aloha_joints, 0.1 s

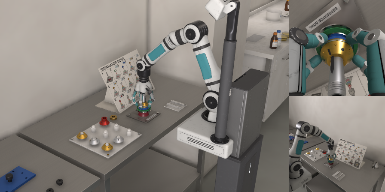R joints 1 19 115 0 47 -3, 531 -4 950, 0 0 -100, 100 5 0, 61, tips 0 -38 146, 36 -12 146, 23 31 146, -23 31 146, -36 -12 147. Torso joints 661. Base. Camera -699 1648 2007, 54 -72 -44, -80 -60 1
[0.010, 0.323, 2.004, 0.000, 0.814, -0.057, 0.39, 0.000, -0.038, 0.146, 0.036, -0.012, 0.146, 0.023, 0.031, 0.146, -0.023, 0.031, 0.146, -0.036, -0.012, 0.147, 0.661, 0.000, 0.000, 0.000]

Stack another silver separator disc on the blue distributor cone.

[0.010, 0.323, 2.003, 0.000, 0.814, -0.057, 0.41, 0.000, -0.040, 0.146, 0.037, -0.012, 0.146, 0.024, 0.033, 0.146, -0.024, 0.033, 0.146, -0.038, -0.013, 0.147, 0.661, 0.000, 0.000, 0.000]
